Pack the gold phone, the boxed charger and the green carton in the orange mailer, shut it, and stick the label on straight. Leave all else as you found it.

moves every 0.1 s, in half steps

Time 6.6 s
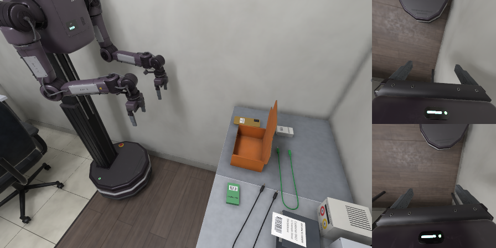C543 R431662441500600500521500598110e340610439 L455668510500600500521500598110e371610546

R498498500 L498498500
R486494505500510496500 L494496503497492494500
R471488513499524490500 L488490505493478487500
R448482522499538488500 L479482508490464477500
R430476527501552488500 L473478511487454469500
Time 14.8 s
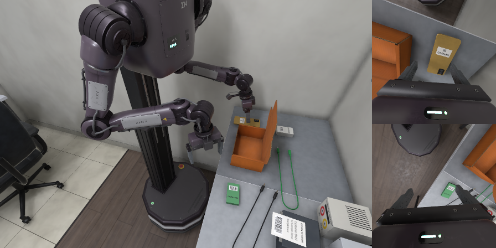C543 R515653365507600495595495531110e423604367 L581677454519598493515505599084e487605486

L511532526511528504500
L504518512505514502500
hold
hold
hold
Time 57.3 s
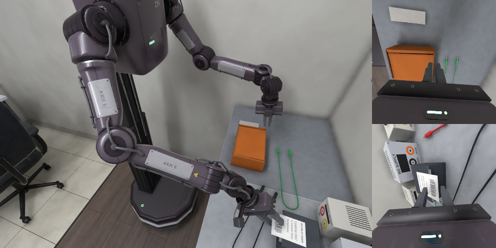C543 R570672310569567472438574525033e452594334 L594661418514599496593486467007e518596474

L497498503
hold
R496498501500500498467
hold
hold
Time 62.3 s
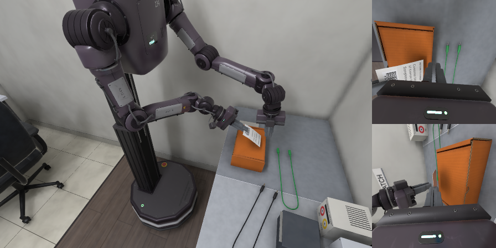C543 R566655404583547470456588515000e446610382 L590662401513599496593486467007e521591464

R527500510 L493498479
R505498503
hold
hold
hold
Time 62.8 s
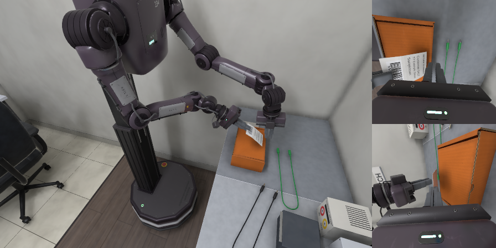C543 R568654405583547471456588516000e449609384 L590662399513599496593486467007e521591463

hold
R500500498
R499500496
hold
hold
hold
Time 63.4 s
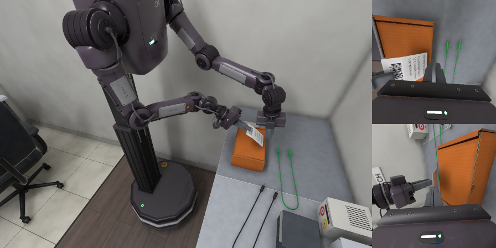C543 R568655405583547471456588516000e449609383 L590662399513599496593486467007e521591463

R494520499
R490542500 L492500502500500502500
R486550503 L469510501502500510500
R484544504 L445522502506500517500
R484536504 L448532504505500513500
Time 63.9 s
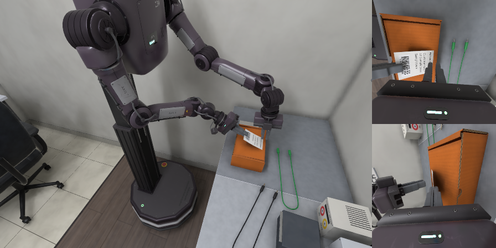C543 R566665405583547470456588516000e449609385 L584665400506600498594493467007e519591461

R486528503 L463536507501500506500
R492514502 L481530506500500502500
L495524503
L500516500
R498498500500500500510 L498510500
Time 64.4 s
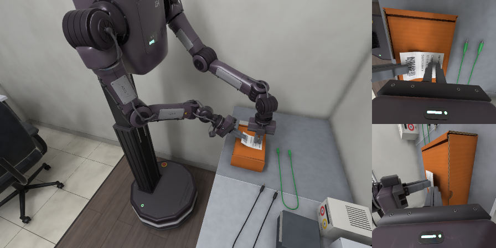C543 R565669406583547470456588516000e449609386 L580672401503600499594497467008e518592461

L496508501
hold
hold
R493498504
R477496507
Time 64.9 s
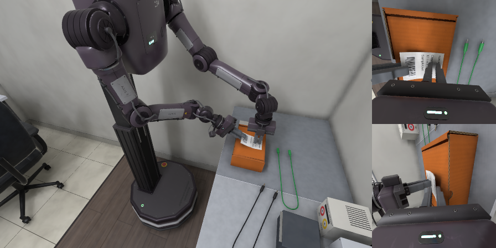C543 R565669406583547470456588516010e450609386 L580672401503600499594497467008e519592461

R455492508
R431482487
R415470462 L496504501
R406462450 L496496501
R408458447500500498540 L490488502
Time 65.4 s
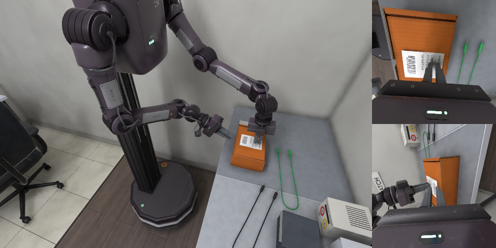C543 R549664402583547471455588516010e432610376 L580672401503600499594496467007e518592461

R425466458500500498540e441486440 L472488511
R447476473500500500540 L455498517
R473488488500500500540 L464510514
R491496498500502498540 L487514507
R500498500498502499540 L501510504
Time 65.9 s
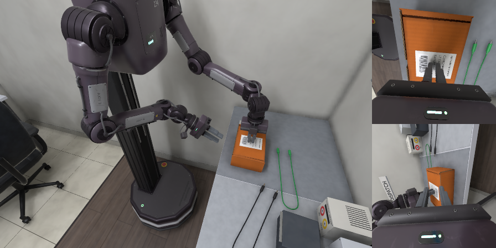C543 R534657394583547471456588516034e422607366 L572673403504600499594496467007e513597466

R502500500498500500540 L502504501
R502500501500500500532 L499496502
L495488503
L472488511
L453496517
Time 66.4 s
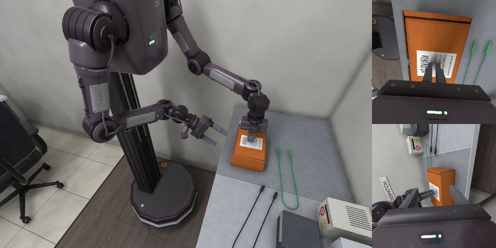C543 R535657394583547470456588516080e422608367 L572671403503600499594496467007e510599467

R494498501 L460510515
L483514506
L498510500
L500506500
hold
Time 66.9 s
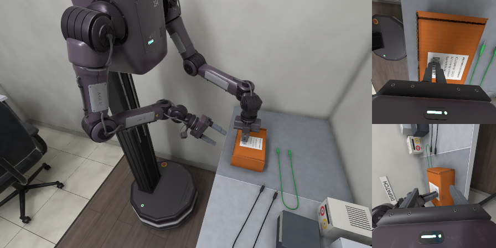C543 R534657394583546470456589516080e422608367 L565673406503600499594496467008e507601470

hold
L502474501499500496540
L507438503498500490540
L516404507492500473540
L521390512487500460540
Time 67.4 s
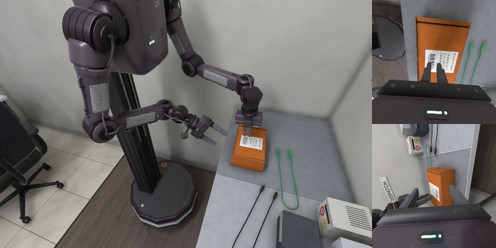C543 R535658394583547470456588516080e422608367 L568661406513599496593486467020e503604473

L517406512488500464540
L512434507490500476540
L509466502495500487531
hold
hold
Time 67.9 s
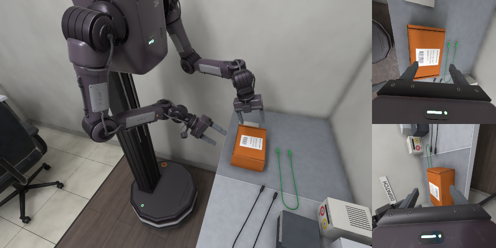C543 R534657394583547470456589516080e422608367 L571646408533594489589465469080e503605483

hold
hold
hold
hold
hold
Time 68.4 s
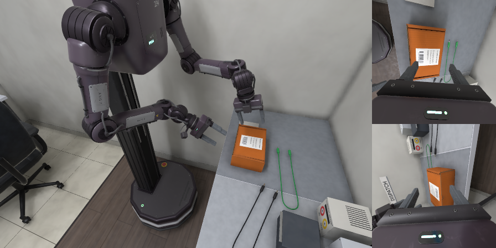C543 R534657394583546470456589516080e422608367 L571646408533594489589465469080e503605483

hold
hold
hold
hold
hold
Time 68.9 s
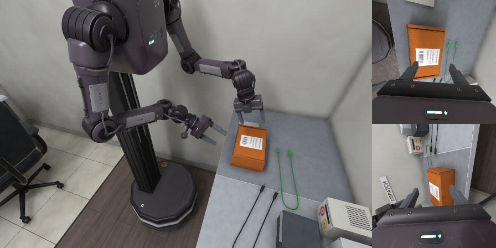C543 R534657394583547470456589516080e422608367 L571646407533594489589466469080e503605483

hold
hold
hold
hold
hold
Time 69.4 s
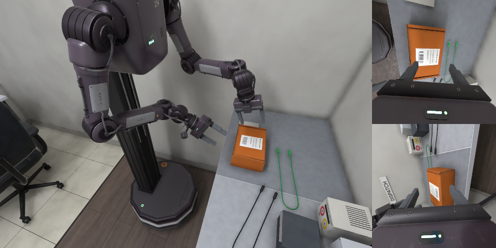C543 R534657394583547470456589516080e422608367 L571646407533594489589466469080e503605483

done
